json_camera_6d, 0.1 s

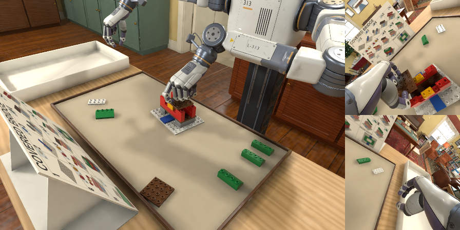R -232 -301 978, -3 80 59, -86 29 -43, 17, tips 15 30 124, 24 63 125, 7 63 125, -10 40 66, -21 39 60. L 26 -44 763, -4 81 58, 85 -29 45, 30, tips 16 -16 108, 16 -78 109, 7 -45 62, -10 -42 56, -22 -42 51. Base. Camera 519, 3 -81 -59
{"right": {"position": [-0.232, -0.301, 0.978], "rotation": [0.515, 0.520, -0.681, -0.857, 0.287, -0.429], "gripper": 0.017, "thumb": [0.015, 0.030, 0.124], "index": [0.024, 0.063, 0.125], "middle": [0.007, 0.063, 0.125], "ring": [-0.010, 0.040, 0.066], "little": [-0.021, 0.039, 0.060]}, "left": {"position": [0.026, -0.044, 0.763], "rotation": [-0.533, -0.510, 0.676, 0.846, -0.287, 0.450], "gripper": 0.030, "thumb": [0.016, -0.016, 0.108], "index": [0.016, -0.078, 0.109], "middle": [0.007, -0.045, 0.062], "ring": [-0.010, -0.042, 0.056], "little": [-0.022, -0.042, 0.051]}, "base": [0.000, 0.000, 0.000]}

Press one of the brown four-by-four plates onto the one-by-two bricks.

{"right": {"position": [-0.232, -0.300, 0.978], "rotation": [0.515, 0.520, -0.681, -0.857, 0.287, -0.429], "gripper": 0.017, "thumb": [0.015, 0.030, 0.124], "index": [0.024, 0.063, 0.125], "middle": [0.007, 0.063, 0.126], "ring": [-0.010, 0.041, 0.065], "little": [-0.021, 0.039, 0.060]}, "left": {"position": [0.036, -0.048, 0.785], "rotation": [-0.555, -0.497, 0.667, 0.832, -0.309, 0.462], "gripper": 0.015, "thumb": [0.016, -0.021, 0.107], "index": [0.017, -0.073, 0.108], "middle": [0.007, -0.045, 0.062], "ring": [-0.011, -0.042, 0.056], "little": [-0.022, -0.042, 0.051]}, "base": [0.000, 0.000, 0.000]}
